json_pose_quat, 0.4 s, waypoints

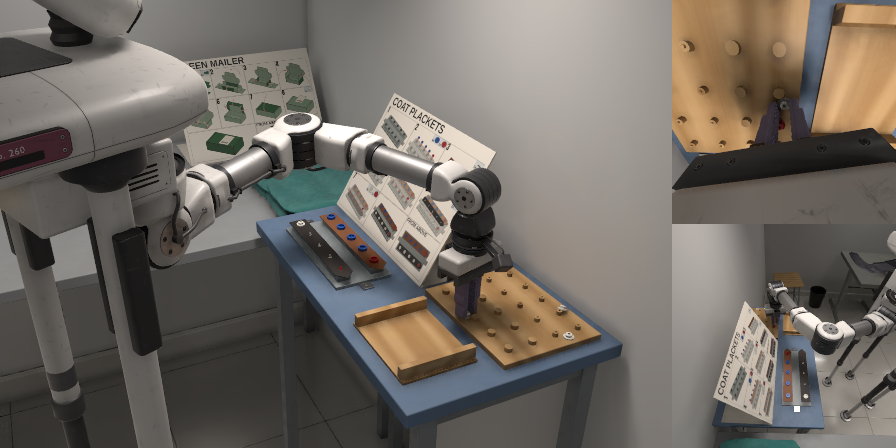R 655 -318 29, 0 -1 -100, -99 11 0, 16. Camera -254 -898 741, 63 63 -46, 70 -71 -1
{"arm": {"position": [0.655, -0.318, 0.029], "rotation": [0.006, 0.667, -0.745, 0.003], "gripper": 0.016}}

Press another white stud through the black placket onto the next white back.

{"arm": {"position": [0.655, -0.318, 0.027], "gripper": 0.000}}
